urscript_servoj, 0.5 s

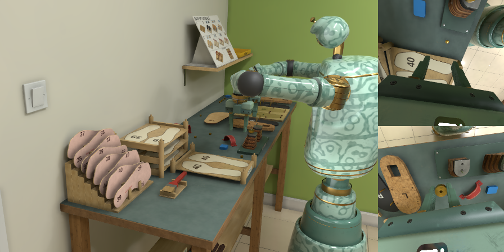R joints 93 44 -87 116 124 -111 -80, 426 -175 132, -1 0 -100, -12 99 0, 26. L joints 108 37 -103 113 125 -97 14, 430 138 144, 0 0 -100, -100 1 0, 52. Torso joints 333. Base. Camera 42 1692 645, 35 -89 -30, -93 -38 2
servoj([1.6225, 0.7749, -1.5251, 2.0198, 2.1600, -1.9370, -1.3888]) # right
rq_move(195) # right
servoj([1.8777, 0.6406, -1.7919, 1.9766, 2.1763, -1.6959, 0.2432]) # left
rq_move(134) # left
set_torso([0.333])
set_base([0.000, 0.000, 0.0000])

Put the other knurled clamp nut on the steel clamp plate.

servoj([1.5385, 0.7092, -1.4076, 2.0659, 2.2044, -2.0677, -2.0854]) # right
rq_move(254) # right
